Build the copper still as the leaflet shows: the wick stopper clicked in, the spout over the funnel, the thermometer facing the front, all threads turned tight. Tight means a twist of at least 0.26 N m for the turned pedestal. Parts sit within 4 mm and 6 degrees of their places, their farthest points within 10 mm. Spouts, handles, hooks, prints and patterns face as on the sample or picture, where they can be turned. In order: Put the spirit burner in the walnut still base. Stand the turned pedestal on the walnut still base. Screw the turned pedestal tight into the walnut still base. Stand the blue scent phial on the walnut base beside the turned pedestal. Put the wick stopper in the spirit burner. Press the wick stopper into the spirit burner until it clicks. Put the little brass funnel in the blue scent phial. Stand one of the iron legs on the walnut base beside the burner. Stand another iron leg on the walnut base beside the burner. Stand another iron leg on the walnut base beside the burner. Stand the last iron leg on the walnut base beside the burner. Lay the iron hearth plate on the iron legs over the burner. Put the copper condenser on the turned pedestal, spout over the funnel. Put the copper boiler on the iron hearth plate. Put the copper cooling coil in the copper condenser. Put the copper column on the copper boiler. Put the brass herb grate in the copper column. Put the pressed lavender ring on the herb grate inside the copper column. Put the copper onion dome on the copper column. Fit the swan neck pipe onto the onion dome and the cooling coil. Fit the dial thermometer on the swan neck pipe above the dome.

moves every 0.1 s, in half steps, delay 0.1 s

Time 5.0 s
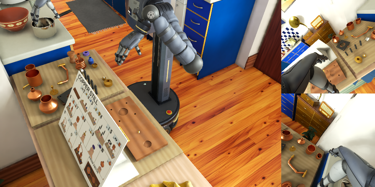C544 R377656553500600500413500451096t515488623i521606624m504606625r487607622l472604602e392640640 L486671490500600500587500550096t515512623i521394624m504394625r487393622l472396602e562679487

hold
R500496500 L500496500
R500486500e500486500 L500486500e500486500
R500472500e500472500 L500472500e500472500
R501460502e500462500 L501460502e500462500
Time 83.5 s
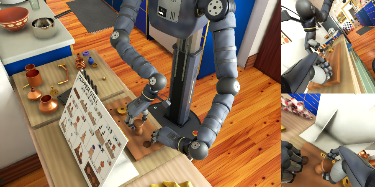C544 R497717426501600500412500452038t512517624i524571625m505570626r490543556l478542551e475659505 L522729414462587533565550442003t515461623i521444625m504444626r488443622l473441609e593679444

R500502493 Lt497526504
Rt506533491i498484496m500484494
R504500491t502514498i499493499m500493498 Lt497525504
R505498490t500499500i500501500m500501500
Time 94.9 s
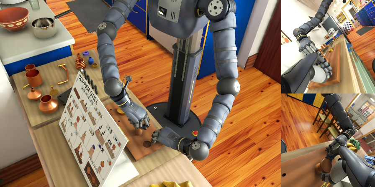C544 R498716425500600501589501454043t515513624i524572626m506570626r490540566l478539560e460649507 L522729414462586533565550443000t515459623i521444625m504444626r488443622l473441609e593678444

R496502498500552500500t503531493i498486496m500487494r500500497
R498502497500552500500t503532492i498484496m500485494r500500497l501500497e466478513
R498502497502552499500i498484496m499484494r500500497 Lt497529504
R501502497502554499500t503533491i498483496r500500497l501500497
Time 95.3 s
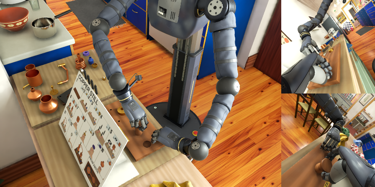C544 R498716425500600500566500425039t515517624i524571625m506570625r490540563l479539558e451646511 L522729414462587533565550443002t515460623i521444625m504444626r488443622l473441609e593678444

R501502497502554499500i497483495m499483493r500500497
R501502497502552499500t504534490r500500497l500500498
R500502496500552500500t505535489i497482495r500500497l500500498 Lt498528504
R500502496500554500500i498482495l500500498 Lt498527504
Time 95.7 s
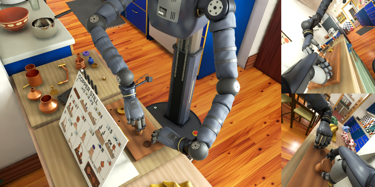C544 R498716425500600501533501406038t513517624i524571625m505570625r490540560l479539555e449643512 L522729414462586533565550443002t515461623i521444625m504444626r488443622l473441609e593679444

R500502496500554500500
R501502495500550500500r499501498l500501498
R501502495500538500500e518510491 Lt498526504
R501502495502526499500
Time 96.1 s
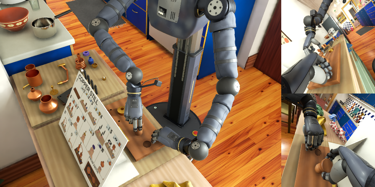C544 R498716425500600500495500400038t513517624i524571625m505570625r490540558l479540552e451648512 L522729414462587533565550443002t515461623i521444625m504444626r488443622l473441609e593679444

R501502495503520501500t506535490r500502499l500501499
R502502496502518499500 Lt498525504
R502502496500518500500
R502502496500520500500e518522499 Lt498524504
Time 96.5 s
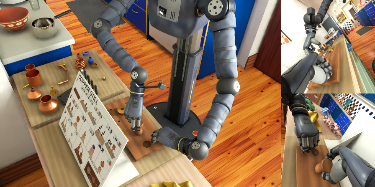C544 R498716425500600500478500402038t513517624i524570625m505570625r490542556l478541551e454649511 L522729414462587533565550443002t515460623i521444625m504444626r488443622l473441609e593678444

R503502493502534499500e533540501
R500502496500500500500e500500500
Lt498523505
Lt499523505
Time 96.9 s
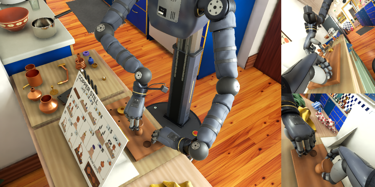C544 R497716425500600499468500405038t513517624i524570625m505569625r490542556l478541551e456652511 L522729414462587533565550442002t515460623i521444625m504444626r488443622l473441609e593678444

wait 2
Rt504534490i498483495m500485494
R503498498t502517497i499492498m500493498 L499524505t498525504
R504492500502500499500t500499500i500501500m500500501e502508503
R506492499502498499500t500498500i500501500m500501500e503514505 Lt498526504
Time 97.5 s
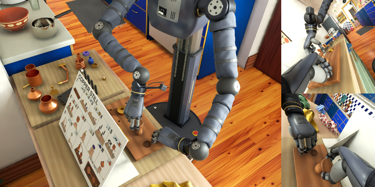C544 R497716425500600499471499404039t514517624i524571625m505570625r490542556l478541551e455650511 L522729414462587533565550443000t516459623i521444625m504444626r488443622l473441609e593678444

R504494500502492499500t500497500i500502500m500502499e500512507
R503498501500476500500t500497500i500503500m500502499 Lt497527503
R501500497500462500500t500496500i500506500m501506499r500499502l500499501
R498502497500472500500t501499500m501506499r500499504l500499503 Lt497528503
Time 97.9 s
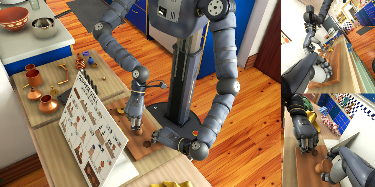C544 R498715426500600500480500402046t514513624i524574625m505574626r490542556l478541551e454652513 L522729414462587533565550443000t516459623i521444625m504444626r488443622l473441609e593678444

Rt501501500m502506499r500497505l501498507
R499502498502498499500m501502500r500499506 Lt497527504
Rt500502500m500499500l500500503 L500524504
Rr500501503l500500502 L500526504
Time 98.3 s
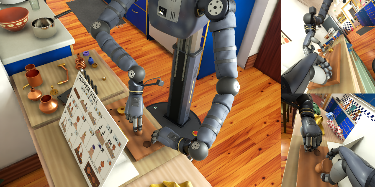C544 R498715426500600500492500400052t515513624i524579625m506581625r490540562l479539557e452651514 L522729414462587533565550443002t515460622i521444625m504444626r488443622l473441609e593678444

Rr500500502l500500502
Rt500504500i500496500m500497500r500500502 Lt498526505
Rt500505500i500495500m500496500 Lt498525505
R498504497500502500500t500505500i500495500m500496500r500500501
R498504497500504500500t500504500i500495500m500496500 Lt498525504
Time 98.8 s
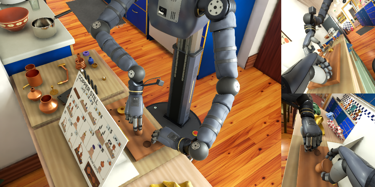C544 R498715426500600500492500400045t515517624i524576625m506577625r490540565l478539559e452651514 L522729414462587533565550443001t515459623i521444625m504444626r488443622l473441609e593678444

R498504497500506500500t500499500i500495500m500501500
R498502497500514500500t501507499i499496499m500497499 L499524505t498526504
R498502497502524499500t502521496i498491498m500491498r500500497l501500498
R498504497503534501500t503534490i498484496m500484496
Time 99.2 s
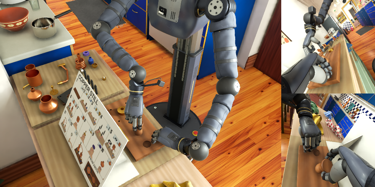C544 R498715426500600500486500401042t515517624i524573626m506576625r490540566l478539559e453652514 L522729414462587533565550443000t516459623i521444625m504444626r488443622l473441609e593678444

R498502497501540502500t504536488i498482495m500484495r500500497l501500497
R498502497500534500500t504537488i498480495m499482495r500500497
R498502497500522500500m499482494r500500497l501500498e514500489
R498502497500516500500r500500497l500500498
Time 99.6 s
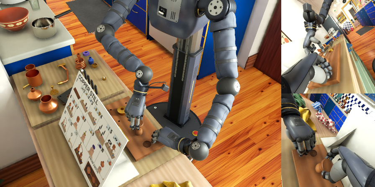C544 R498715426500600500461500408038t515520624i524573625m506574625r490540562l479539556e458655512 L522729414462587533565550443001t515459623i521444625m504444626r488443622l473441609e593678444

R498504497500516500500i497481495r500500497l500500498
R498502497500516500500
R499502498501516502500t504537487r500501497l500501498
R499504498503516501500
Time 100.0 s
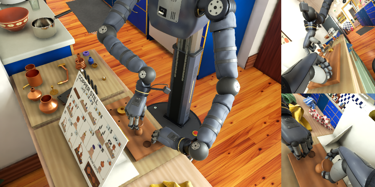C544 R498715426500600500450500413038t515520624i524572625m506574625r490540559l479539554e460655510 L522729414462587533565550443001t515459623i521444625m504444626r488443622l473441609e593678444

R498502497502516499500
R498502497500514500500r499501499l500501499
R499502498500514500500
R499502498500516500500
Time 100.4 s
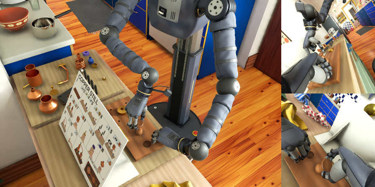C544 R498715426500600500441500420038t515520624i524572625m506574625r490541557l479540552e463656509 L522729414462587533565550443001t516459623i521444625m504444626r488443622l473441609e593678444

R498504497500518500500r500502499l500501499
R499504498500530500500
R499502498502538499500
R499502498502526499500
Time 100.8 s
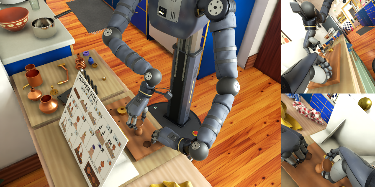C544 R498715426500600500428500430038t515520624i524573626m506574625r490543556l478542551e467657508 L522729414462587533565550443001t516459623i521444625m504444626r488443622l473441609e593678444

hold
hold
Rt502528492i498485496m500486496
Rt500510498i499495499m500495499
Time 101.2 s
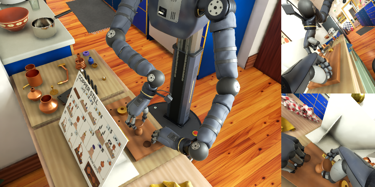C544 R498715426500600500421500439038t515520624i524573626m506574625r490543556l478542551e471658506 L522729414462587533565550443001t516459623i521444625m504444626r488443622l473441609e593678444

Rt500499500i500501500m500501500
Rt500498500i500502500m500502500
Rt500497500i500503500m500503500
Rt500496500i500503500m500503500 Lt497525504
R498504497t500495500i500504500m500505500r500498504l500498504
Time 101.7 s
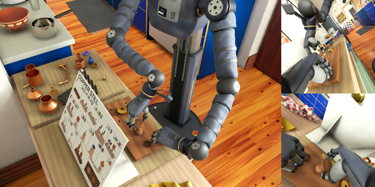C544 R498715426500600500421500439044t515518624i524576626m506577625r490543556l478542551e471658506 L522729414462587533565550443001t516459623i521444625m504444626r488443622l473441609e593678444

Rt500497500m500503500l500499503
Ri500501500m500499500r500498507l501498505
R498502497500498500500r500500504l501500503
R498502497500492500500t500501500r500500504l500500503
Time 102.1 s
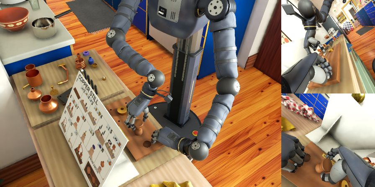C544 R498715426500600500421500439052t515514624i524580626m506581625r490541560l478540555e471658506 L522729414462587533565550443001t515459623i521444625m504444626r488443622l473441609e593678444

R498502497500472500500r500500502l500500502e472492508 Lt498524505
R498502497500448500500r500500502
R498502497500426500500r500500502
R498502497502412499500l501500501e430476528
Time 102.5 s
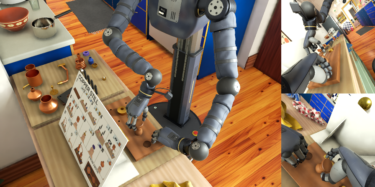C544 R498715426500600500436500424050t515514624i524579626m506579625r490541564l478540558e465656508 L522729414462587533565550443000t515459623i521444625m504444626r488443622l473441609e593678444

R496502498502408499500r500499501 Lt498525504
R498502497501408497500 Lt498526504
R500502496501414497500l500499501e461464512
R498500497499422498500
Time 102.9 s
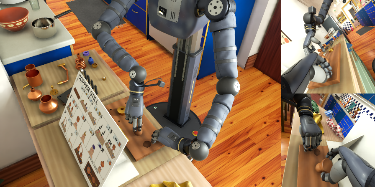C544 R498715426499600501497501400050t515514624i524579626m506579625r490540566l479540559e452651514 L522729414462587533565550443000t516459623i521444625m504444626r488443622l473441609e593678444

R498500497499432498500 Lt497527504
R497502495501440497500
R497502495501446497500 Lt497528503
R499502494499446498500
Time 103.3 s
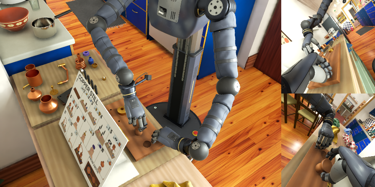C544 R498715426500600501548501412050t515514624i524579626m506579625r490540566l479539560e449645513 L522729414462587533565550443001t515459624i521444625m504444626r488443622l473441609e593678444

R501502497500442500500 Lt497528503
R501502497500438500500
R500502496500432500500 Lt497528504
R498504497500432500500
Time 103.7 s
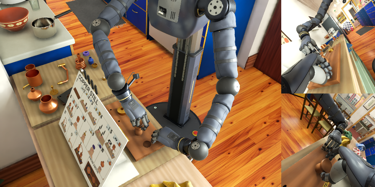C544 R498715426500600500580500440050t515514624i524579626m506579625r490540566l479539560e454648510 L522729414462587533565550442002t515460623i521444625m504444626r488443622l473441609e593678444

R500502496500456500500
R500502496500484500500 Lt497527504
R496502498
Lt497526504
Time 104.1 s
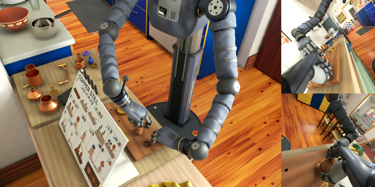C544 R498715426500600500595500468050t515514624i524579626m506579625r490540566l479539560e463648505 L522729414462586533565550443002t515460622i521444625m504444626r488443622l473441609e593678444

Rt500504500i499495500m500496500
Rt500505500m500495500 Lt498525505
Ri500494500m500495500 Lt498524505
R500502496500504500500t499499500i500494500m501495500
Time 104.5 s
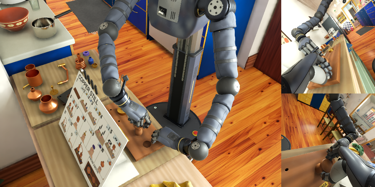C544 R498715426500600500595500468045t516516624i524576626m506576625r490540566l479539560e463648505 L522729414462587533565550443002t515460623i521444625m504444626r488443622l473441609e593678444

R500502496502508499500i500497500m501495500
R498504497502516499500i500500499m500495500
R496504498500526500500t501509499i500495499m500497499e466498518 Lt498526504
R496504498500540500500t502523496i499488498m499492497r500500498l500501498
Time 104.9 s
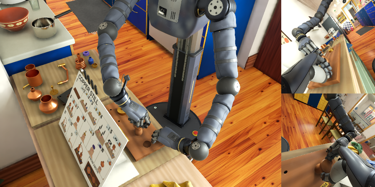C544 R498715426500600501593500462043t515514624i524572626m507571626r490540566l479539560e461649506 L522729414462587533565550443000t515459623i521444625m504444626r488443622l473441609e593678444

R496502498500550500500t504536491i498482496m499485494r500500497l501500497 Lt497527504
R496502498500554500500t504538488i497481494m499483493r500500497l501501497
R498502497500554500500t504538488i497479494m500481493r500500497l501501497 Lt497528504
R499502498502554499500m500481493r500500497
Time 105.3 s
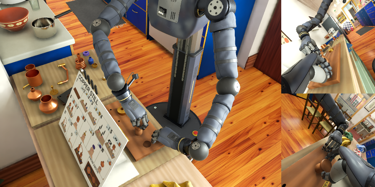C544 R498715426500600500574500433039t515518624i524571626m506571625r490540563l479539557e452647511 L522729414462587533565550443000t515459623i521444625m504444626r488443622l473441609e593678444

R499502498502554499500r500500497l500500498 Lt497529503
R499504498502554499500r500500497l500500498e490478499
R499504498502554499500 Lt497529503
R499504498503554501500t505537488r500501497l500501498 Lt497529504
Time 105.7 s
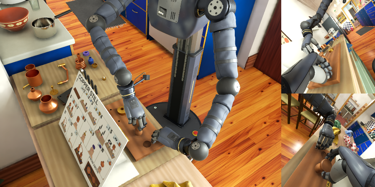C544 R498715426500600500543500410038t514518624i524571626m506572625r490540560l479540554e448643512 L522729414462587533565550443001t516460623i521444625m504444626r488443622l473441609e593678444

R501504497501556502500
R501502497500556500500
R501502497500556500500r499501499l500501499
R501502497503556501500 Lt497528504
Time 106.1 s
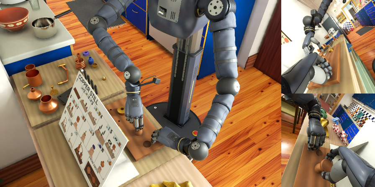C544 R498715426500600500504500400038t514518624i524571626m506572625r490541557l479541552e450646512 L522729414462587533565550443002t516460622i521444625m504444626r488443622l473441609e593678444

R501502497503554501500 Lt497527504
R502502499502554499500t506537488r500502499e540536492 Lt497526505
R502502499500556500500
R502502499503556501500 Lt497525505
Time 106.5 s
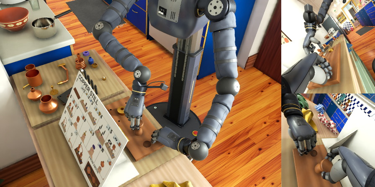C544 R498715426500600500464500407038t514518624i524571626m506572625r490542556l478542551e456652511 L522729414462587533565550443002t516460622i521444625m504444626r488443622l473441609e593678444

R503502498503554501500
R503502498503554501500 L500524504
R503502498503556501500 Lt497526503
R503502498502556499500 Lt497527503
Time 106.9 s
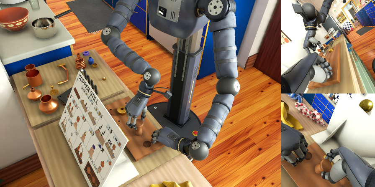C544 R498715426500600500430500428038t515518624i524571626m506571625r490543556l478542551e466656508 L522729414462587533565550443001t516459624i521444625m504444626r488443622l473441609e593678444

R503502498502552499500e554498477
R505502497503532501500
Lt497527504
R503502498502502499500
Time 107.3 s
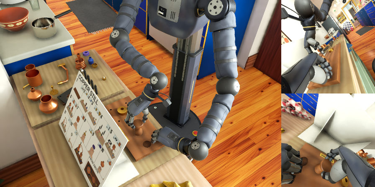C544 R497715426499600500410499456038t515518624i524571626m506571625r490543556l478542551e476656504 L522729414462587533565550442002t516460623i521444625m504444626r488443622l473441609e593678444

hold
Rt504529492i498483495m499485495 Lt497526504
Rt501510499i499494499m500495499
Rt500499500i500501500m500501500
Rt500498500i500502500m501502500 Lt497525504
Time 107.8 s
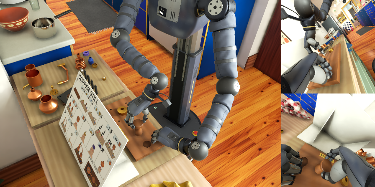C544 R497715426499600499410499457040t515517625i524572626m506572626r490543556l478542551e476656504 L522729414462587533565550443002t515460623i521444625m504444626r488443622l473441609e593678444

Rt500497500i500503500m500503500
Rt500496500i500503500m500503500
Ri499506499m500506499r500498503l501498503 Lt497524504
Rt500499500i499504500m500506499r500497504l500499503
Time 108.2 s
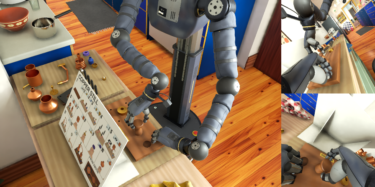C544 R498715426500600500410500457048t515513625i524576626m506576626r490543556l478542551e476656504 L522729414462587533565550443002t515460623i521444625m504444626r488443622l473441609e593678444

Rt500501500m500503500r500499505l500498505
Rr500499503l500499503
Rm500499500 Lt498523505
R498502497502498499500t500501500m500499500r500500502l501500502 L500524504
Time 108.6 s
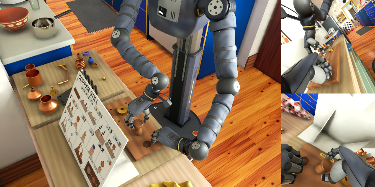C544 R498715426500600500410500457052t515513625i523580626m506581626r490540562l478540556e476656503 L522729414462587533565550443002t515460623i521444625m504444626r488443622l473441609e593678444

R498502497502492499500r500500502
R498502497500470500500r500500502 Lt498524504
R498504497500444500500r500500502l500500502 Lt498525504
R496502498500420500500r500500502e421490529
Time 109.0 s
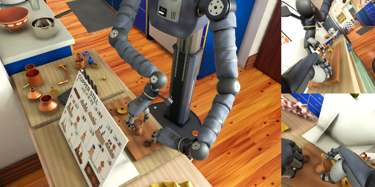C544 R498715426500600500418500443051t515514625i523580626m506580626r490540564l479540558e474657505 L522729414462586533565550443000t515458623i521444625m504444626r488443622l473441609e593678444

R498502497499404498500r500500502 L499524505t498526504
R498502497501398497500 Lt498527504
R498502497501398497500e430468528 Lt498527503
R498502497501404497500 Lt498528503
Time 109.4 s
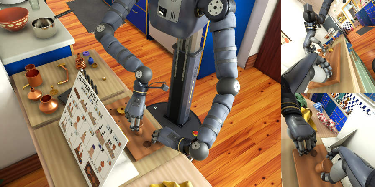C544 R498715426500600501475501403051t515514625i523580626m506580626r490540566l478539560e457654511 L522729414462587533565550443000t515459624i521444625m504444626r488443622l473441609e593678444

R499502498501412497500
R498500497499424498500 Lt497528504
R497500495499432498500
R497502495502440499500
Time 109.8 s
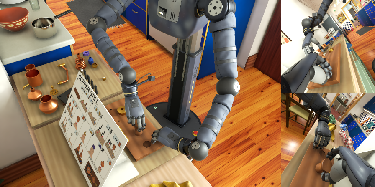C544 R498715426499600500537501407051t515514625i523580626m506580626r490540566l478540560e449646514 L522729414462587533565550443002t515460622i521444625m504444626r488443622l473441609e593679444

R499502494500442500500
R500502496499440498500
R500502496501436497500 Lt498527505
R500502496502428499500
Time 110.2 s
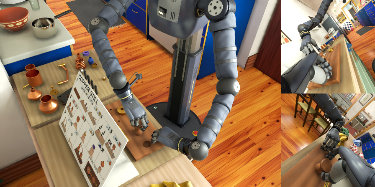C544 R498715426500600500573500432051t515514625i523580626m506580626r490540566l478540560e451647512 L522729414462587533565550443002t515460622i521444625m504444626r488443622l473441609e593679444

R501502497500426500500 Lt498526504
R501502497499450498500
R500502496500480500500
hold
